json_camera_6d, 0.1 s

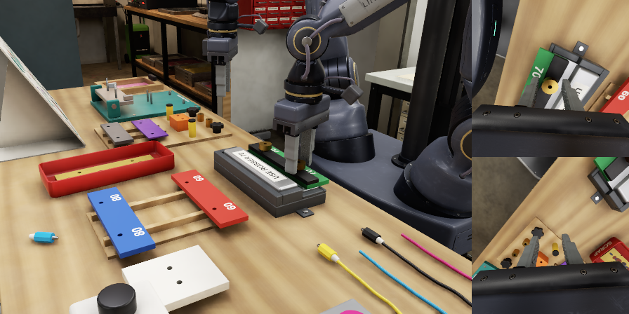R -29 -160 1006, 0 92 40, -19 39 -90, 38. L 115 10 786, -1 92 40, -66 29 -69, 38. Base. Camera 1243, 1 -92 -40
{"right": {"position": [-0.029, -0.160, 1.006], "rotation": [0.982, 0.080, -0.171, -0.189, 0.393, -0.900], "gripper": 0.038}, "left": {"position": [0.115, 0.010, 0.786], "rotation": [0.754, 0.270, -0.599, -0.657, 0.294, -0.694], "gripper": 0.038}, "base": [0.000, 0.000, 0.000]}

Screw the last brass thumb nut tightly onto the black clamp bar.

{"right": {"position": [-0.029, -0.160, 1.006], "rotation": [0.982, 0.080, -0.171, -0.189, 0.392, -0.900], "gripper": 0.038}, "left": {"position": [0.115, 0.010, 0.786], "rotation": [0.920, 0.165, -0.356, -0.392, 0.363, -0.845], "gripper": 0.038}, "base": [0.000, 0.000, 0.000]}
